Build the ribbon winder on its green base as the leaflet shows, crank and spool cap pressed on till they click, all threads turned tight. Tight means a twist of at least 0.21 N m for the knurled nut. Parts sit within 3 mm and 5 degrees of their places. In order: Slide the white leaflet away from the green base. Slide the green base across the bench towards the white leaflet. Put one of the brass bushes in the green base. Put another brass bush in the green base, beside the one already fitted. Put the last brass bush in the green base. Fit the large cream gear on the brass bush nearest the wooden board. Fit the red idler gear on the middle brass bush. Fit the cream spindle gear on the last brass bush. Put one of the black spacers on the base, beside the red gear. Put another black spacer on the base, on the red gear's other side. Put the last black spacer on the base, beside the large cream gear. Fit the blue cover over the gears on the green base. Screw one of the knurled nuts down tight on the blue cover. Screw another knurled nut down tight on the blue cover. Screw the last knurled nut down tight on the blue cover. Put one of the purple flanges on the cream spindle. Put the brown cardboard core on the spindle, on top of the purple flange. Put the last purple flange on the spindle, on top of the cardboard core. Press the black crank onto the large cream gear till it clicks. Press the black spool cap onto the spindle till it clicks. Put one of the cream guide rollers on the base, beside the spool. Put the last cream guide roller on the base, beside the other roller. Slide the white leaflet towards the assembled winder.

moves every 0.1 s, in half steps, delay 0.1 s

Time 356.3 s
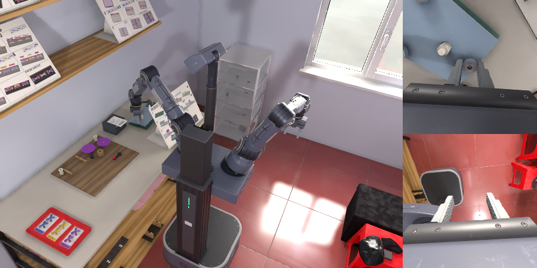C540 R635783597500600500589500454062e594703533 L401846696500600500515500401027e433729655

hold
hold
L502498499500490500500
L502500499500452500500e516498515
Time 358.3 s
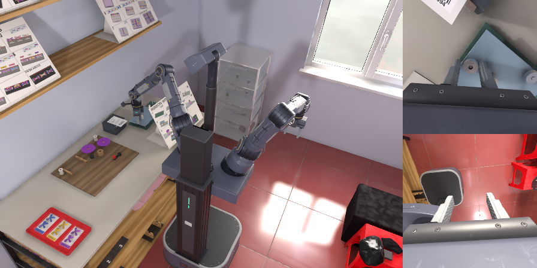C540 R635783597500600500589500454062e594703533 L400846696500600499465501594035e454734674

L500498497500384500500
L500500497500384500500
L500498500500386500500
L500498497500382500500
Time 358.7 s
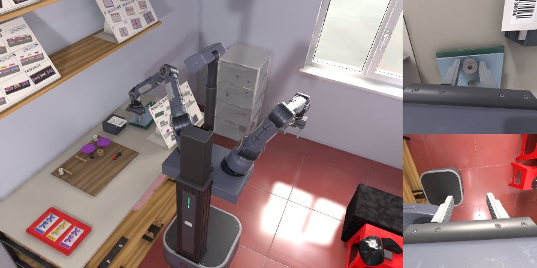C540 R635783597500600500589500454062e594703533 L400846696500600500406500535035e459738679

L500498497500392500484
L500500497500428500500e518518514
hold
hold
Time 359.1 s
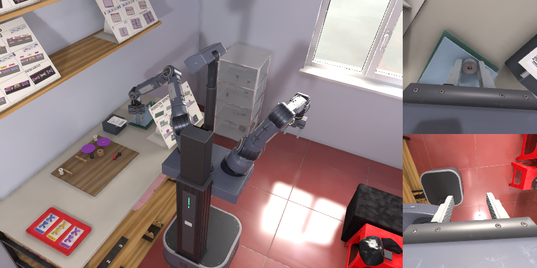C540 R635783597500600500589500454062e594703533 L400846696500600500401500483027e462742682

L499498498500508500500
L499498498501548502500
L499498498501592502500
L500498497500614500500
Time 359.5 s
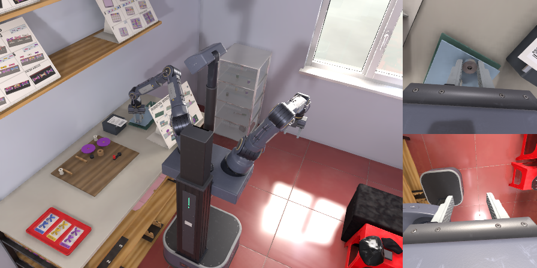C540 R635783597500600500589500454062e594703533 L400846696500600500402500517027e460739680

L500498497500616500500
L502498499500616500500
L502498499500616500500
L502498499502618499500e476484481
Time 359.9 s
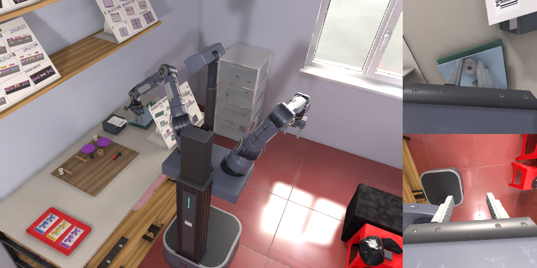C540 R635783597500600500589500454062e594703533 L400846696500600500448500586027e455735675

L502498499502616499500
L502498496500618500500
L502498496500616500500
L502498496500616500500
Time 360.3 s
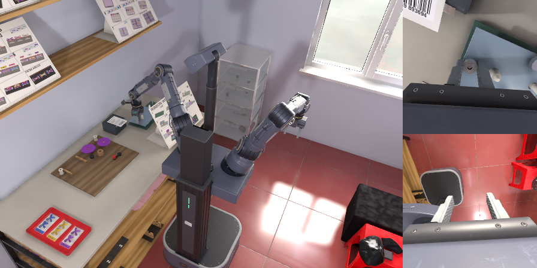C540 R635783597500600500589500454062e594703534 L400846696500600500531500595027e450732670

L502498496499616498500
L502498496499614498490
L502498496500614500500
L502498496500618500500
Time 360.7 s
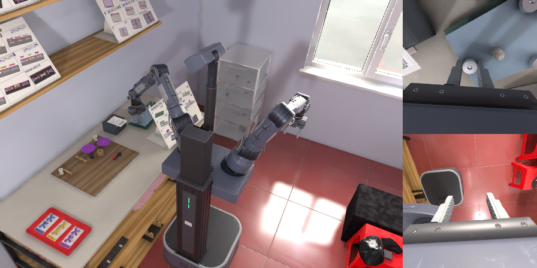C540 R635783597500600500589500454062e594703534 L400846697500600500596500529027e444730665

L501498494500618500500
L501498494500616500500
L501498494500614500500
L499498496500618500500
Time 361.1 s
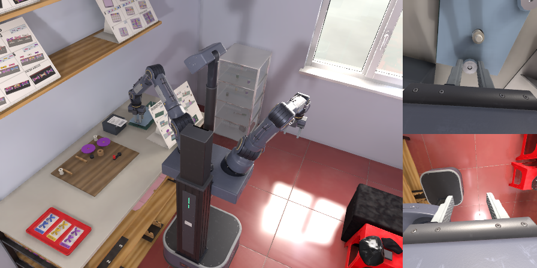C540 R635783597500600500589500454062e594703534 L401846696500600500585500447027e438729660

L499498496500618500500
L499498496500616500500
L499498496500610500500
L499498496500570500500
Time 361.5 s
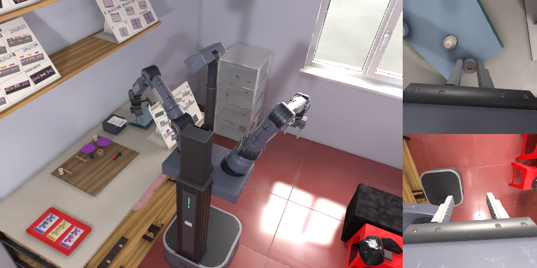C540 R635783597500600500589500454062e594703533 L401846696501600500527500404027e433729656

hold
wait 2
L498498497500498500510
L498498497500498500508
hold
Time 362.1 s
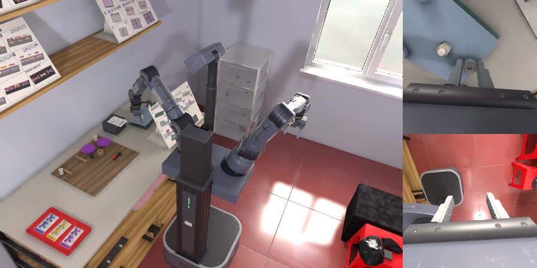C540 R635783597500600500589500454062e594703533 L400846696501600500516500401032e433729655

hold
L502498499500474500500
L502498499500428500500e521498519
L502498499500396500500
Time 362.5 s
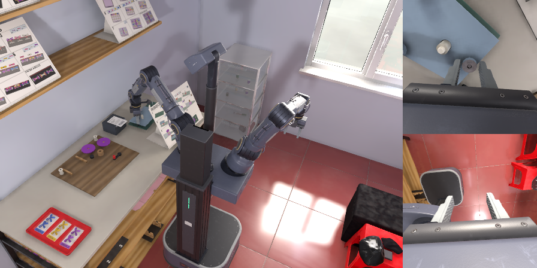C540 R635783597500600500589500454062e594703533 L400846696501600500538500408035e434729656

L502498499500384500500
L500500497500382500500
L500500497500382500500
L502500499500380500500
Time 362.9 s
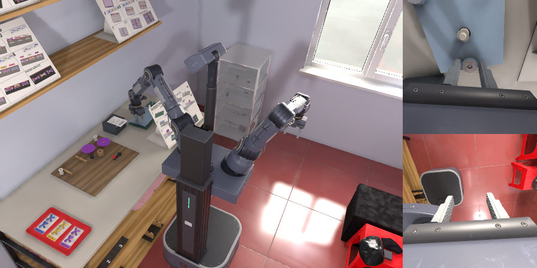C540 R635783597500600500589500454062e594703533 L400846696500600500591500459035e440729661

L502498499499384498500
L500498497499386498500
L499498498500384500500
L502500499500384500500
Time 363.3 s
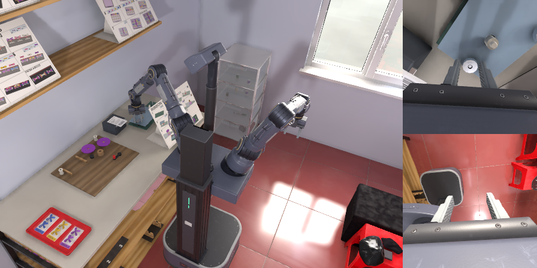C540 R635783597500600500589500454062e594703533 L400846696500600500591500541035e445730666

L502498499500384500500
L500498497500384500500
L500498497500382500500
L500498497500384500500e530516527
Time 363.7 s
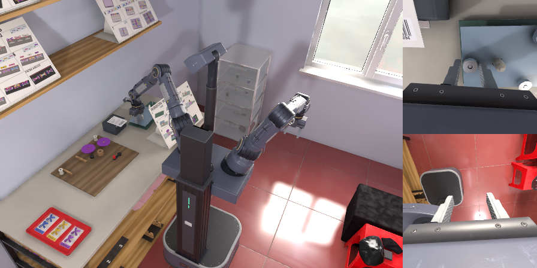C540 R635783597500600500589500454062e594703533 L400846696500600500528500596035e450732671

L499498498500382500500
L500500500500382500500
L500500497500386500500
L500498497500386500500
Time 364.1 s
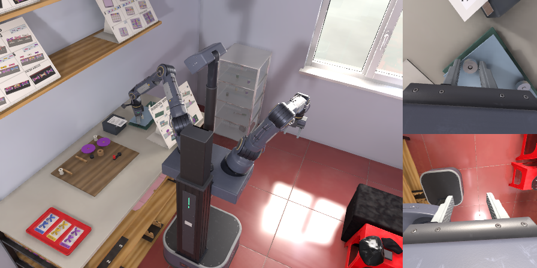C540 R635783597500600500589500454062e594703533 L400846696500600500446500584035e456736676

L500498497500384500500
L500500500500384500500
L499500498500382500500
L500498497500408500484
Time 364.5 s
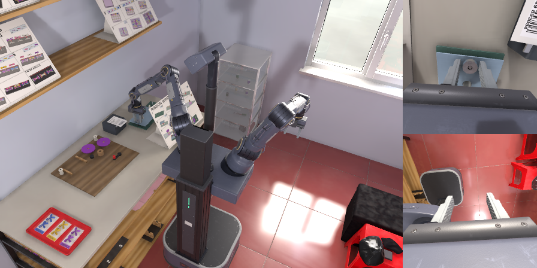C540 R635783597500600500589500454062e594703533 L400846696500600500401500514035e461740680

L500498497500456500500e513512511
hold
L499498498501500502500
hold
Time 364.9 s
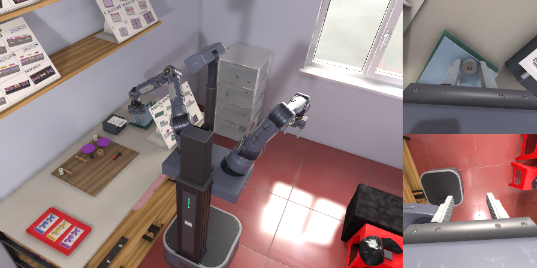C540 R635783597500600500589500454062e594703534 L400846696500600500401500484032e462742682

L499498498500500500500
hold
hold
L500498497500526500500
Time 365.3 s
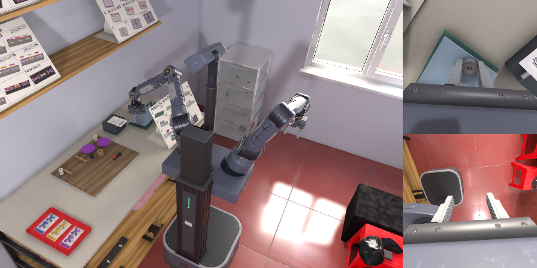C540 R635783597500600500589500454062e594703534 L400846696500600500401500484027e462742682

L500498497500570500500
L500498497500604500500
L500498497500618500500
L500498497502616499500
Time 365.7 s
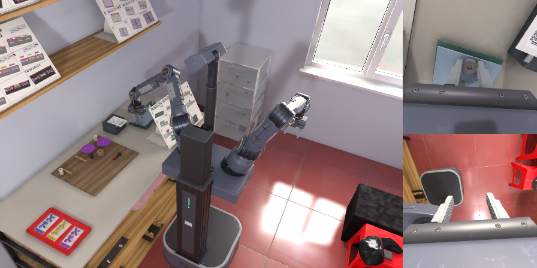C540 R635783597500600500589500454062e594703534 L400846696500600499407500537027e458738678

L500498497502616499500
L500498497500616500500
L500498497500618500500e479486481
L500498497500616500500
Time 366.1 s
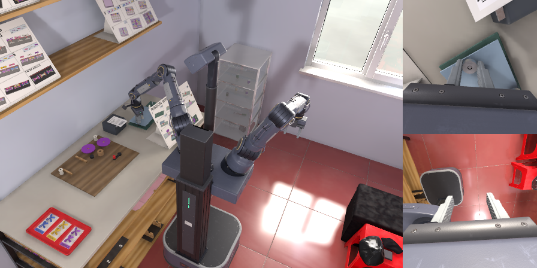C540 R635783597500600500589500454062e594703534 L400846696500600500478500597027e453734674

L502498496500616500500
L502498496500616500500
L502498496500618500500
L502498496500618500500
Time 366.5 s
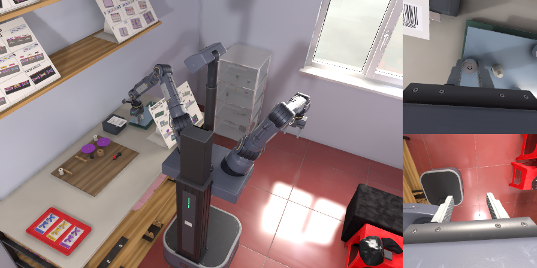C540 R635783597500600500589500454062e594703534 L400846696500600500550500587027e448731669

L502498496499618498500
L502498496499616498500
L501498494500616500500
L501498494500616500500
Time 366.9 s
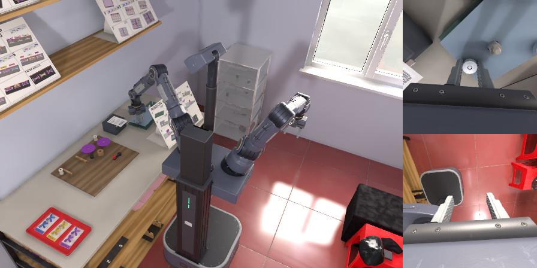C540 R635783597500600500589500454062e594703534 L400846696500600500598500519027e442729663

L501498494500616500500
L499498496500616500500
L499498496500618500500
L499498496500618500500
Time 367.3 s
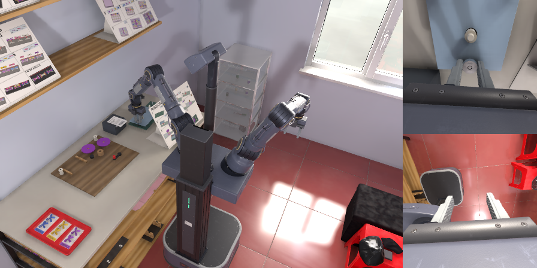C540 R635783597500600500589500454062e594703534 L400846696500600500579500438027e436729659

L499498496500618500500
L499498496500590500500
L499498496500546500500
hold
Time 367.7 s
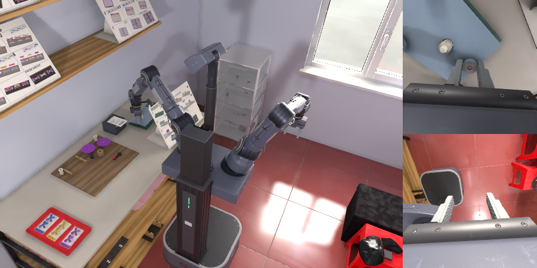C540 R635783597500600500589500454062e594703534 L401846696501600500517500401027e433729655

hold
L498498497500498500510
L498498497500498500508
hold
hold
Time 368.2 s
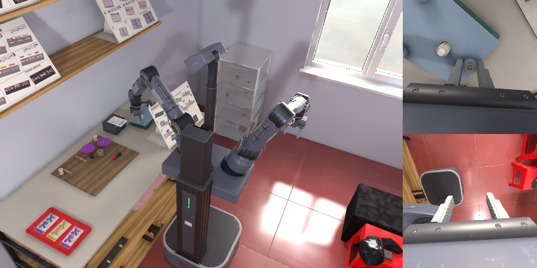C540 R635783597500600500589500454062e594703534 L401846696501600500516500401027e433729655

hold
L502498499
L502498499500492500500e510498507
L502498499500452500500
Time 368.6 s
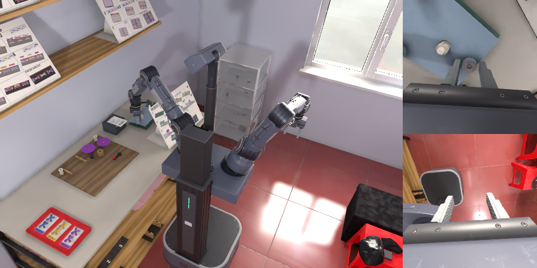C540 R635783597500600500589500454062e594703534 L400846696501600500518500402035e433729656

L502498499500410500500
L502500499500386500500
L502500499500382500500
L502498499500382500500
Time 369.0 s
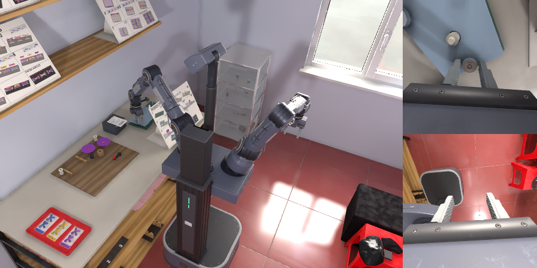C540 R635783597500600500589500454062e594703533 L400846696500600500580500440035e438729660

L500498497500384500500
L500498497500382500500
L502500499499382498500
L500498500499384498500
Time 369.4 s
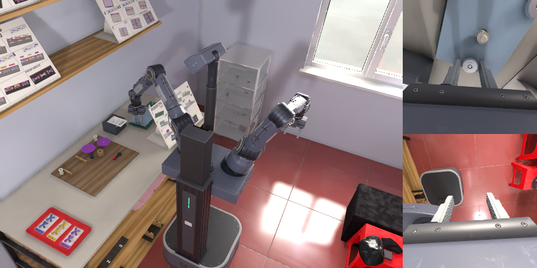C540 R635783597500600500589500454062e594703533 L400846696500600500600500510035e443730664

L499498498500382500500
L500498497500382500500
L502500499500384500500
L502500499500386500500
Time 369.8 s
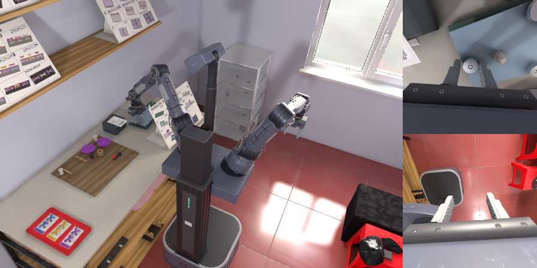C540 R635783597500600500589500454062e594703533 L400846696500600500548500587035e448731669

L500498497500382500500e531516529
L500498497500384500500
L500498500500384500500
L500498497500384500500
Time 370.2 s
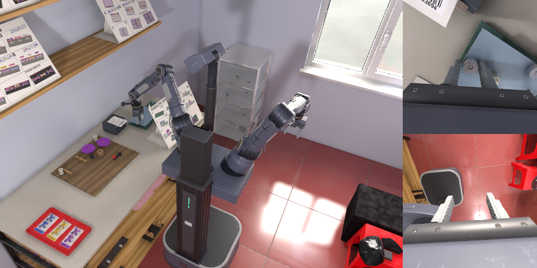C540 R635783597500600500589500454062e594703533 L400846696500600500475500597035e454735675

L500498497500384500500
L500500497500382500500
L500500500500382500500
L499498498500382500500
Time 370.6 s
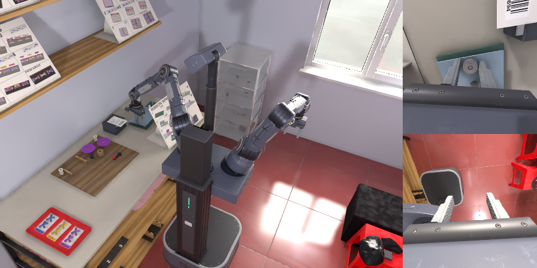C540 R635783597500600500589500454062e594703533 L400846696500600500410500545035e459739679

L500498497500392500484
L500498497500430500500
hold
hold
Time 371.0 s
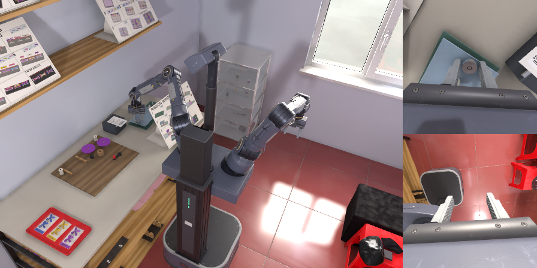C540 R635783597500600500589500454062e594703533 L400846696500600500401500484033e462742681

hold
hold
L499500498500508500500
L499500498500548500500e494494495
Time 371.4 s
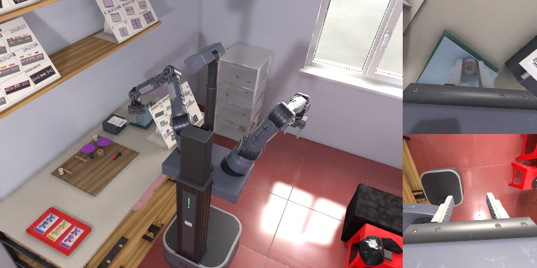C540 R635783597500600500589500454062e594703534 L400846696500600500401500486027e462742681

L499500498500590500500
L500500497500612500500
L502500499500614500500
L502500499502616499500
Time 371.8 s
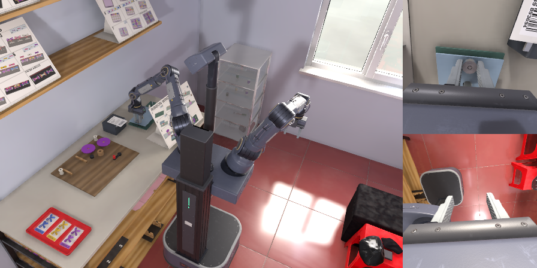C540 R635783597500600500589500454062e594703534 L400846696500600499424500565027e458738678

L502500499502616499500e477482479
L502500499502616499500
L500500497500616500500
L502500496500616500500
